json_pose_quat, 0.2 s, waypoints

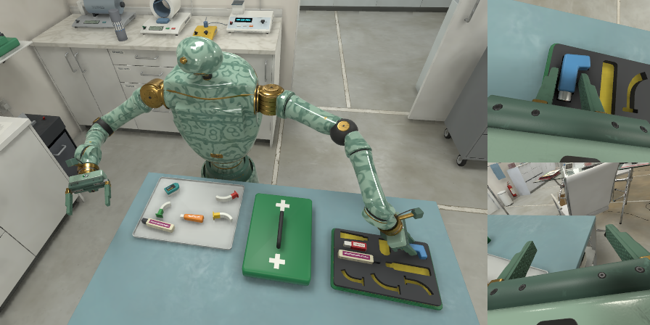R 616 -312 162, 88 41 -23, 42 -91 0, 110. L 544 748 39, 5 68 -73, 100 -7 0, 34. Base. Camera 1087 321 931, -68 -14 -72, -16 99 -4
{"right": {"position": [0.616, -0.312, 0.162], "rotation": [0.135, -0.765, -0.169, -0.607], "gripper": 0.110}, "left": {"position": [0.544, 0.748, 0.039], "rotation": [0.251, -0.679, -0.634, -0.270], "gripper": 0.034}, "base": [0.000, 0.000, 0.000]}

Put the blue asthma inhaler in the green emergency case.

{"right": {"position": [0.617, -0.312, 0.162]}, "left": {"position": [0.544, 0.748, 0.050], "rotation": [0.250, -0.679, -0.636, -0.268]}}
